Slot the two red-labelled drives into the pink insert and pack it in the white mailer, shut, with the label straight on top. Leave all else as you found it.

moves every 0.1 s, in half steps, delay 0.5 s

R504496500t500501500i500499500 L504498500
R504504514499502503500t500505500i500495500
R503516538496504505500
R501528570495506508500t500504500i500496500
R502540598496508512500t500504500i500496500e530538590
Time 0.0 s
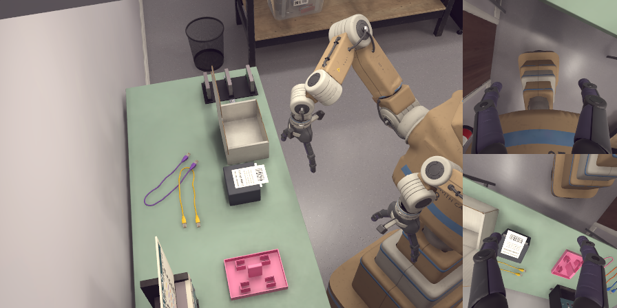C552 R535781463500600500554500416126t500426646i500574647e572703505 L595787392500600500446500584126t500575646i500426647e636709354

R504548613494510513500e550540596
R506550616492510514500t500503501i500494501e561544591 L503498498
R504548613495510515500t500513503i500479503e563550583
R503550616496512517500t500504501i500493501e567556574
R505552615495512515500t500512501i500482501e573550561
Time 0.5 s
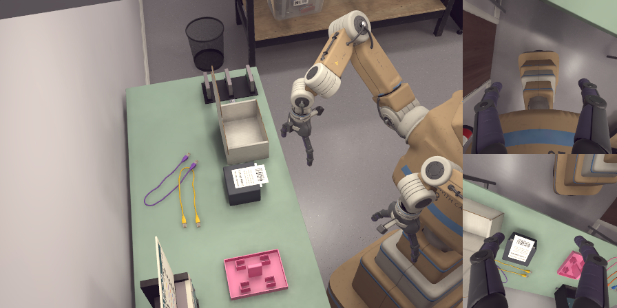C552 R535787476495600497550500414119t500432646i500567647e575709519 L595787392500600500446500584126t500575646i500426647e636709354

R505552619495512515500t500493497i500512497
R504550620498512515500t500492498
R503550618498512515500t500491498
R504550620496512517500i500506499
R504552624496512517500
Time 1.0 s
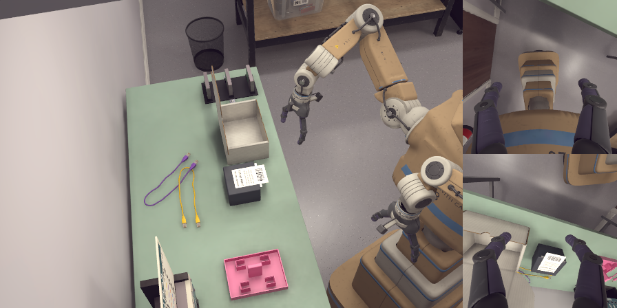C552 R534802507481598490542499409093t500442648i500552649e594723541 L595787392500600500446500584126t500575646i500426647e636709354

R505550622499512517500
R504550620499512517500
R504548617498512515500
R503548616498512515500
R503538597499510514500
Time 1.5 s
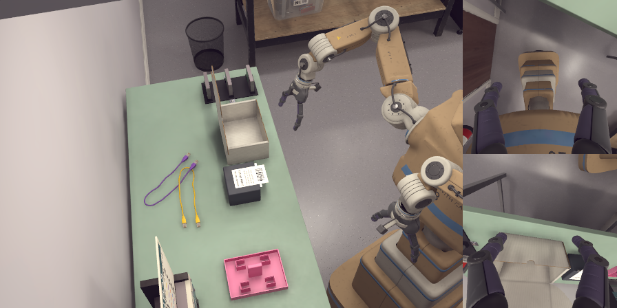C552 R534815534469594487534498406113t500435646i500565647e607730548 L595787392500600500446500584126t500575646i500426647e636709354

R505526572502508511500
R505512542501504506500
hold
hold
hold
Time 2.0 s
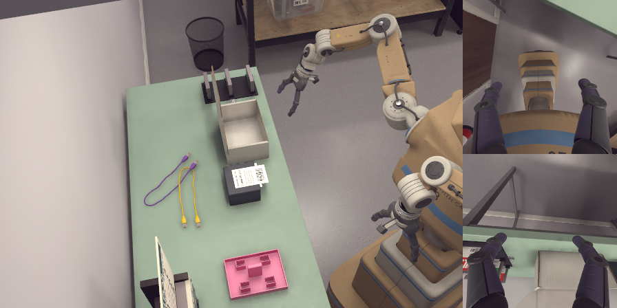C552 R533830567454588487524499403114t500434646i500565647e612743552 L595787392500600500446500584126t500575646i500426647e636709354

hold
hold
R504492500
hold
hold
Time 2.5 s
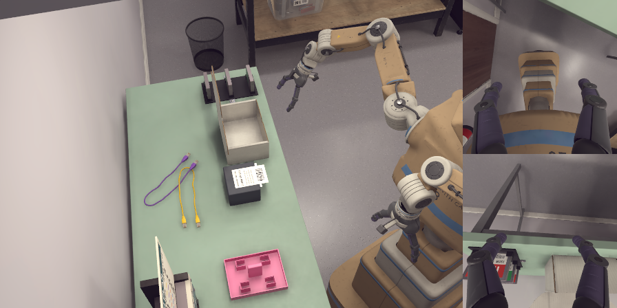C552 R533832572452587489523500403114t500434646i500565647e611745552 L595787392500600500446500584126t500575646i500426647e636709354

R503496501
hold
hold
R502488499e497494499 L504490500e499494506
R502476499e496476500 L504476500e499480506
R503462498e493458500 L502462499e499466506
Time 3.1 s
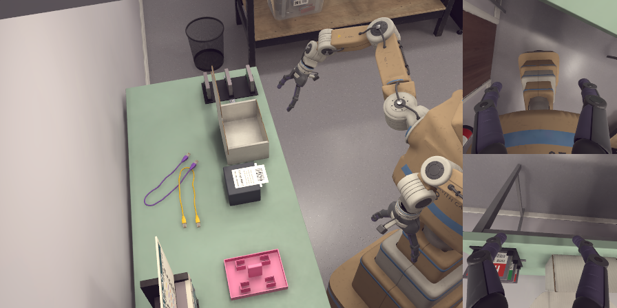C552 R534832572452587489523500403114t500434646i500565647e612745552 L595787392500600500446500584126t500575646i500426647e636709354

R503450498e493448500 L502452499e500458507
R502442499e494442499 L504442500e504454510
R502444499e494446499 L504444500e504456510
R503454498e496456500 L504456500e500460507
R503456498e496456500 L503460498e497462507
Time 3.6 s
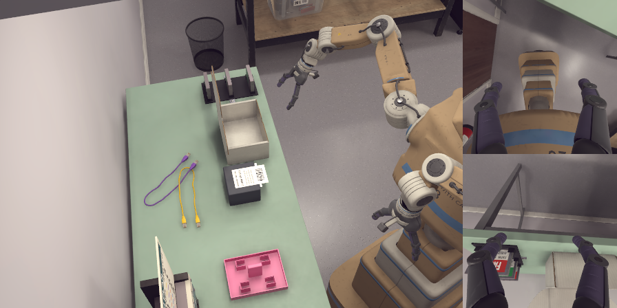C552 R534827572452587489523500403114t500434646i500565647e612739552 L595783392500600500446500584126t500575646i500426647e636705354

R502456499e494456501 L502458499e499460506
R502456499e493456500 L503456501e499460506
R503452501e493452500 L504454500e500458507
R504454500e493454500 L504456500e499460506
R503456498e493456500 L503458498e496460505
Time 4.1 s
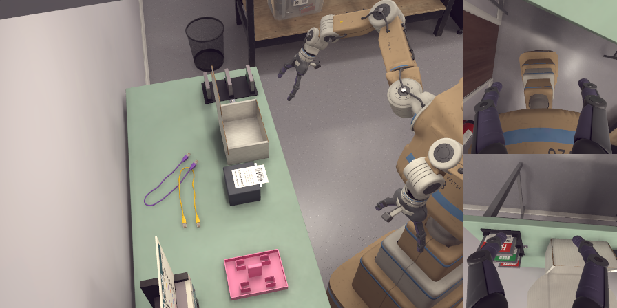C552 R534815572452587489523500403114t500434646i500565647e611728552 L595771392500600500446500584126t500575646i500426647e637695355

R502464499e491460501 L503464498e494464501
R502478499e488474500 L504480500e494478501
Re493490500 L503492501
R504496500
hold
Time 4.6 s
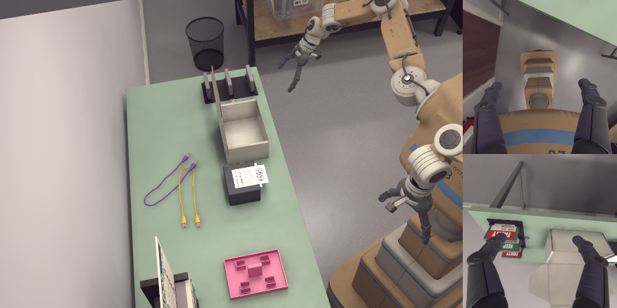C552 R534803572452587489523500403114t500434646i500565647e610712552 L595758392500600500446500584126t500575646i500426647e637682355

hold
hold
B502498500
B507489498
B515477496
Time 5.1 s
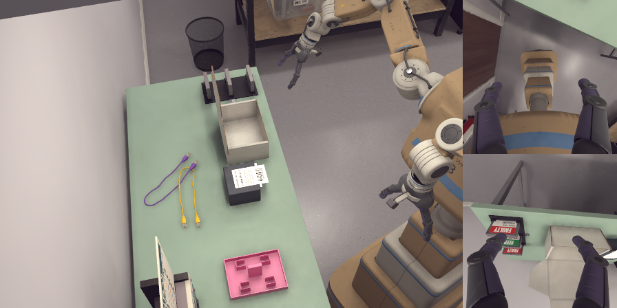C552 R534801572452587489523500403114t500434646i500565647e609708552 L595756392500600500446500584126t500575646i500426647e636679354

B523465494
B528457493
B531452492
B532451491
B529456492
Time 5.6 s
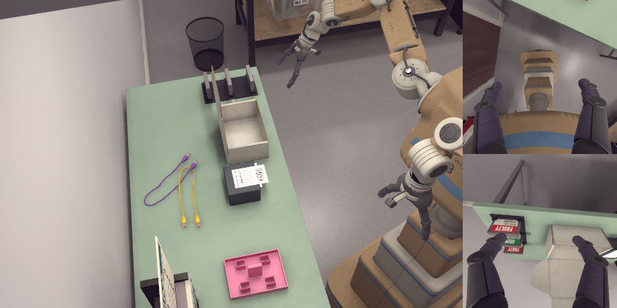C552 R531800575451587489522500402114t500434646i500565647e604709555 L591756394500600500446500584126t500575646i500426647e630679357

B526461493
B519471495
B511484497
hold
R507492495
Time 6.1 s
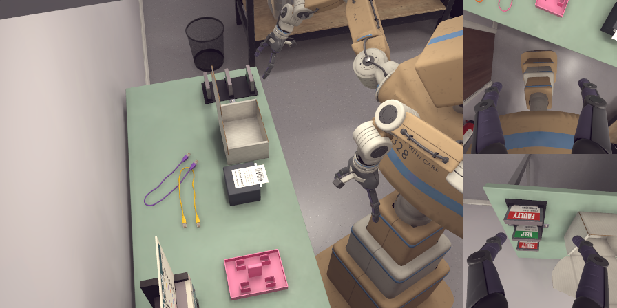C552 R507801591451587490519500402114t500434646i500565647e582708568 L562756409500600500449500586126t500575646i500426647e602679369

hold
hold
hold
hold
hold
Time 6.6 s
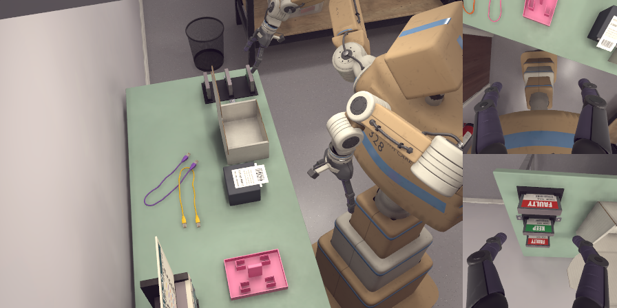C552 R501800596451587491518500402114t500434646i500565647e576708572 L554756413500600500450500586126t500575646i500426647e593679373

hold
R503518498
R500542500
R498550501
R501542502
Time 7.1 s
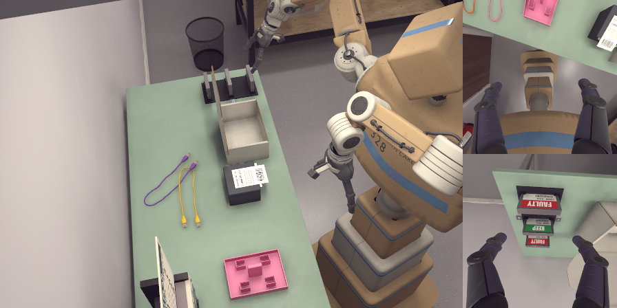C552 R500801596451587491518500402114t500434646i500565647e575708572 L553756413500600500450500586126t500575646i500426647e593679374

R504524499
hold
hold
hold
R503512501501502502500
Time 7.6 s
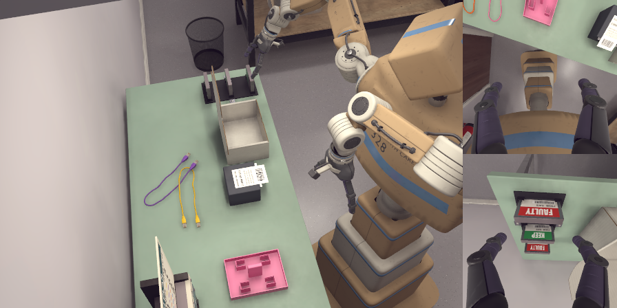C552 R500810596451587491518500402114t500434646i500565647e572715573 L553756413500600500450500586126t500575646i500426647e593679374

R504528502 L503498501
R503534501
R503530501
R502528499
R503524501
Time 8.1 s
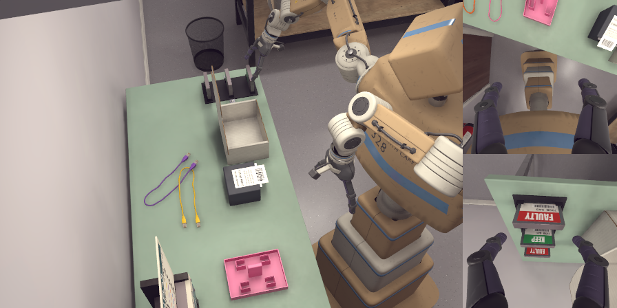C552 R500813596451587491518500402114t500434646i500565647e572716574 L554756413500600500450500586126t500575646i500426647e593679374

R503514498
hold
hold
Rt500507500i500494500
Rt500513500i500488500
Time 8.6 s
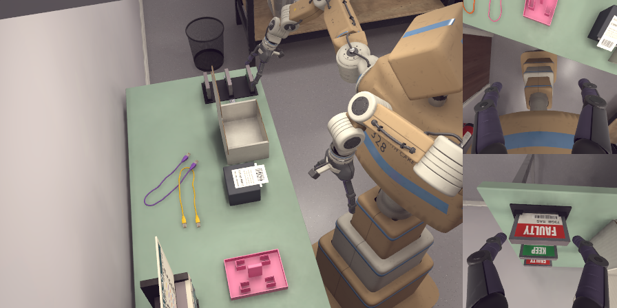C552 R500822597450586491518500402114t500434646i500565647e569722574 L553756413500600500450500586126t500575646i500426647e593679374

Ri500489500
Rt500505500i500489500
Rt500500501i500491501
Rt500511502i500476501
Rt500523501i500463498
R503496501t500526500i500464497
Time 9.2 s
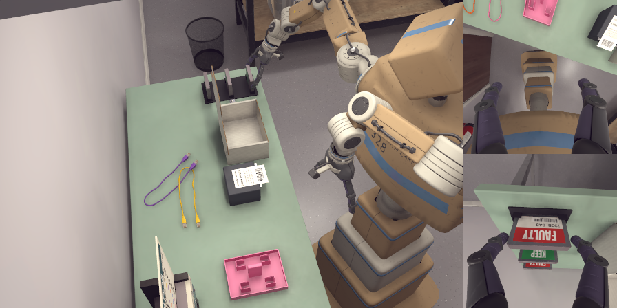C552 R500823597450586492517501402098t500443646i500557647e569723574 L553756413500600500450500586126t500575646i500426647e593679374

Rt500530498i500461494
hold
Ri500460494
Rt500527498
hold
hold
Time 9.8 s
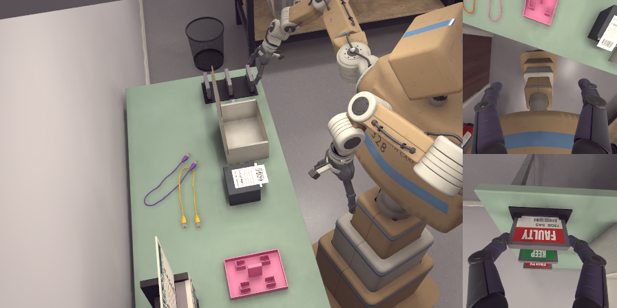C552 R500822597450586492518501402094t500443647i500553647e569723574 L553756413500600500450500586126t500575646i500426647e593679374

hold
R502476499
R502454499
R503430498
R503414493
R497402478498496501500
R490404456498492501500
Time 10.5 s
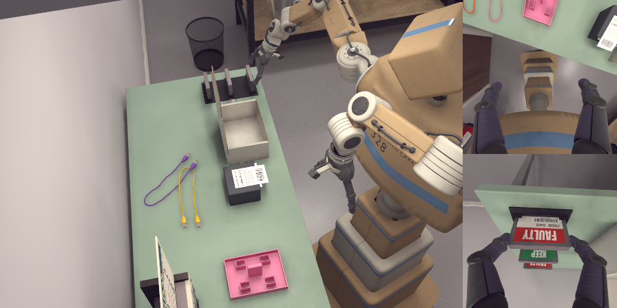C552 R500821597450586492517500402093t500444646i500554647e569722574 L553756413500600500450500586126t500575646i500426647e593679374

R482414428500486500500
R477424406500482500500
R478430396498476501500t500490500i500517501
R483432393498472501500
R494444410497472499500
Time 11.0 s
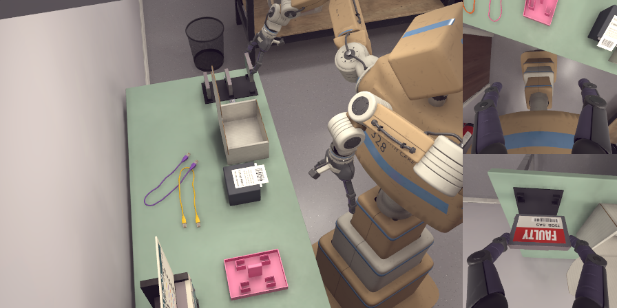C552 R499800592451586490520500402093t500444646i500554647e575707572 L554756413500600500450500586126t500575646i500426647e593679374

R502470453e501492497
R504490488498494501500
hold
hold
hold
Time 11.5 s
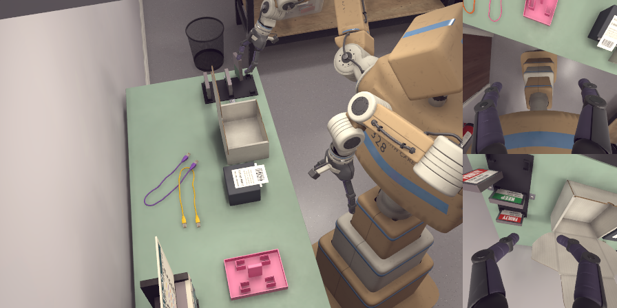C552 R494782567454587481540501408075t500453646i500544647e577694567 L553756413500600500450500586126t500575646i500426647e593679374

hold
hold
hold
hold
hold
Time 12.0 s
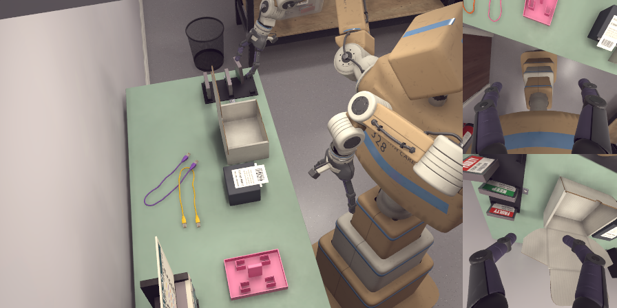C552 R494781565454586479542500409079t500451646i500547647e577695567 L553756413500600500450500586126t500575646i500426647e593679374

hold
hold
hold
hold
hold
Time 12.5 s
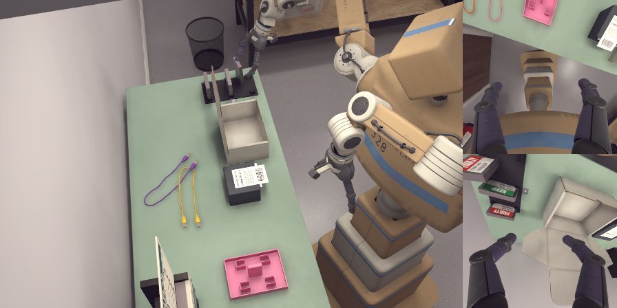C552 R494781565454586479542500409079t500451646i500547647e577695567 L553756413500600500450500586126t500575646i500426647e593679374

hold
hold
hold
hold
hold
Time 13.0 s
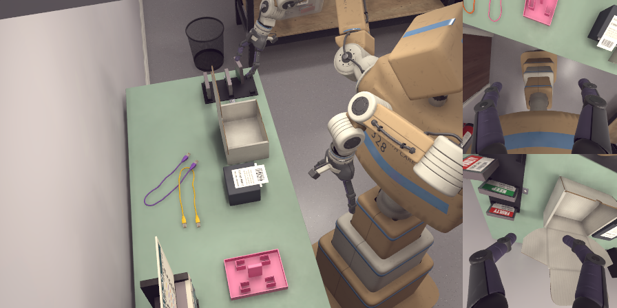C552 R494781565454586479542500409079t500451646i500547647e577695567 L553756413500600500450500586126t500575646i500426647e593679374

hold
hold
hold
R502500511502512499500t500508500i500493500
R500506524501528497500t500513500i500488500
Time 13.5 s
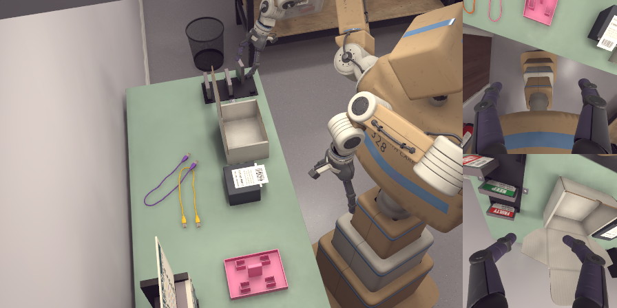C552 R494781565454586479542500409079t500451646i500547647e577695567 L553756413500600500450500586126t500575646i500426647e593679374

R498512536501542497500i500488500
R495516547502554496500t500511500i500488500
R496516554501560494500t500504500i500496500
R494516555501562494500t500507499i500490498
R492518556501562494500t500504500i500495500
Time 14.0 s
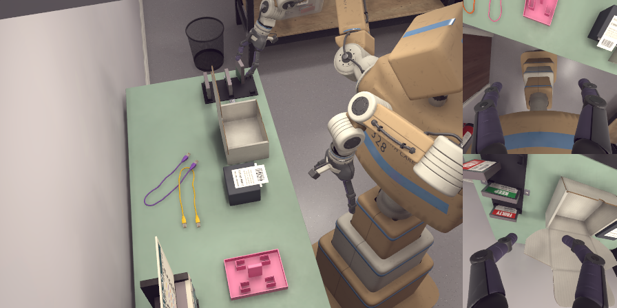C552 R494782568453587484534500406067t500458646i500542647e577695567 L553756413500600500450500586126t500575646i500426647e593679374

R491518554499560496500t500504500i500496500
R494518555499562496500t500508498i500490498
R494516555499562496500t500501500i500499500
R493516553498562497500t500508498i500488497
R492518556498562497500t500497501i500504501
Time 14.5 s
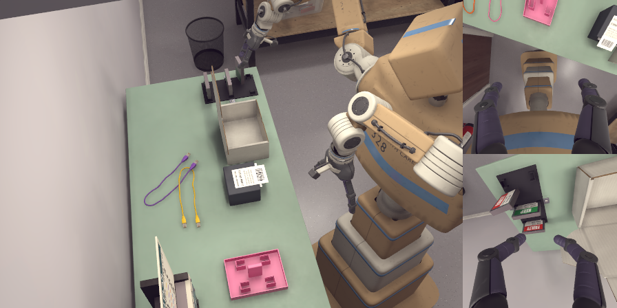C552 R492788583456589509481500402041t500470646i500528646e572698569 L553756413500600500450500586126t500575646i500426647e593679374

R491516557498562497500
R491518557498562497500i500507502
R492522549498554497500
R495528539498544497500
R501536523499528498500
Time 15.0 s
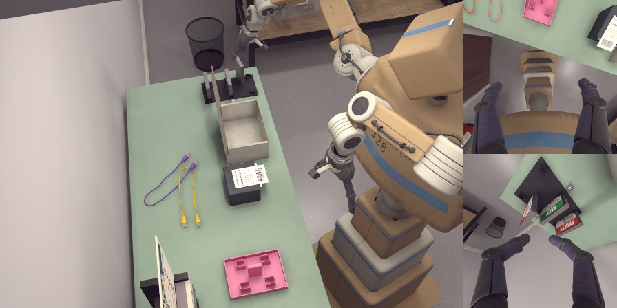C552 R489793597468591527435500424027t500477645i500521645e562703569 L553756413500600500450500586126t500575646i500426647e593679374

R506538508
R506524501501502502500
hold
hold
hold
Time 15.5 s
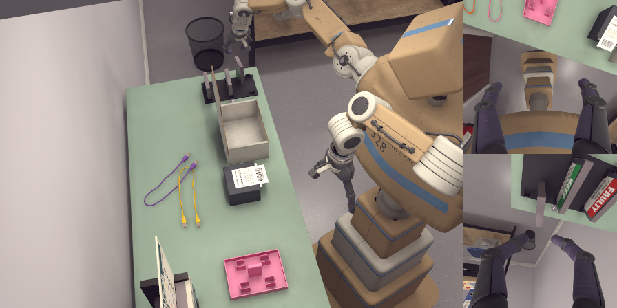C552 R487801611488593535406501465038t500472646i500527646e543717565 L553756413500600500450500586126t500575646i500426647e593679374

hold
hold
hold
R505496497
hold
hold
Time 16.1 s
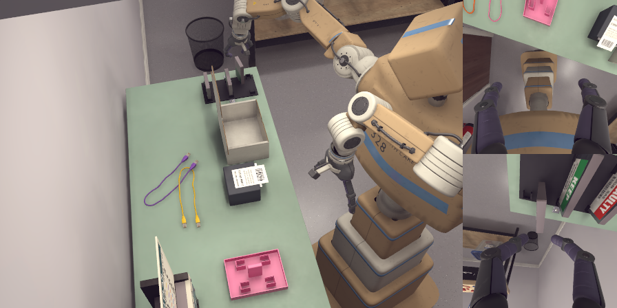C552 R487805611487593535406500466038t500472646i500527646e542719565 L553756413500600500450500586126t500575646i500426647e593679374

hold
R504514499t500504500i500495500
R504532499
R504540499t500504500
R506540501i500497499
R504536499t500505499i500492498
R504530499t500501500i500499500
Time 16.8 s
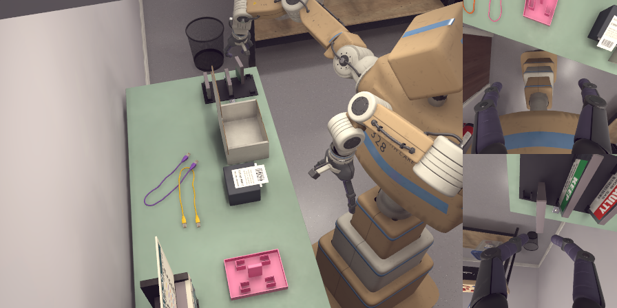C552 R487806611487593535406500466036t500473646i500526647e542719565 L553756413500600500450500586126t500575646i500426647e593679374

R504526499t500503499i500495499
R503522498t500500501i500500501
R505512497t500503499i500495499
Rt500500501i500499500
Ri500503501
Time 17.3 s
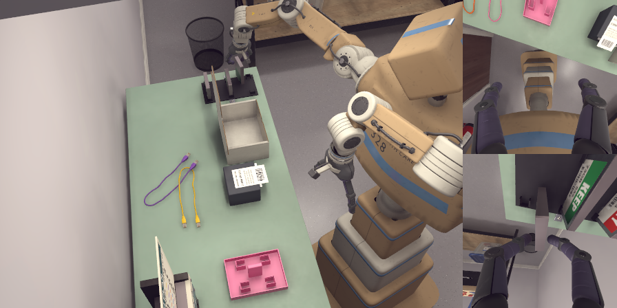C552 R487817611488593535406500466023t500479645i500518645e539725564 L553756413500600500450500586126t500575646i500426647e593679374

Rt500503501i500498501 L504498499
Rt500504500
Rt500505500
Rt500505500i500496500
Rt500505500i500495500
R504496499t500501500i500499500
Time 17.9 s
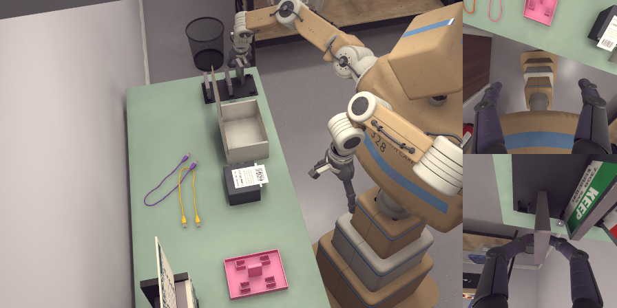C552 R487820611487593535406500466021t500480646i500518646e539727563 L553756413500600500450500586126t500575646i500426647e593679374

Rt500504498i500494497
Rt500505497i500491496
Rt500507497i500490496
Rt500506498i500491497
hold
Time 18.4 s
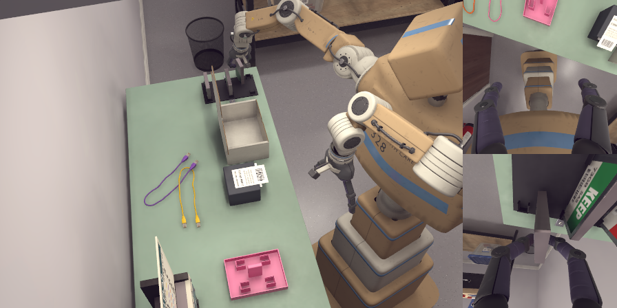C552 R487820611487593535406500466012t500486647i500515647e539727563 L553756413500600500450500586126t500575646i500426647e593679374

hold
R509486484500504500500
R515478473500508500500
R518476466501508502500
R519478463501508502500
R516482460500510500500
R513486459499510498500
R513490459499508498500
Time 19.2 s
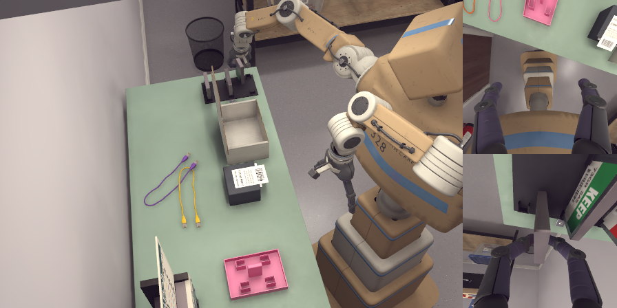C552 R488819609488593535405500467011t500486646i500514646e540724564 L553756413500600500450500586126t500575646i500426647e593679374

R513496459500508500500
R511502459500508500500
R510506457498508501500
R507510461498508501500
R506514467
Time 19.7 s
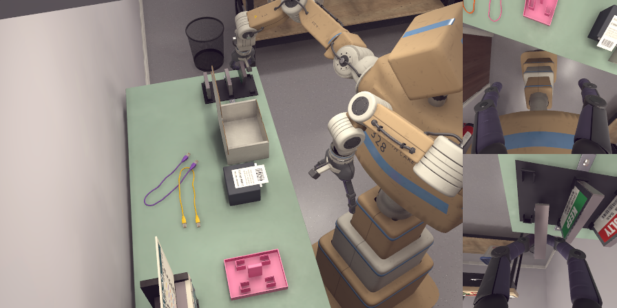C552 R491815600491593537403500475011t500486646i500514646e543719565 L553756413500600500450500586126t500575646i500426647e593679374

R507516471499502498500
R507514478
R506512481
R506510481
R506510481
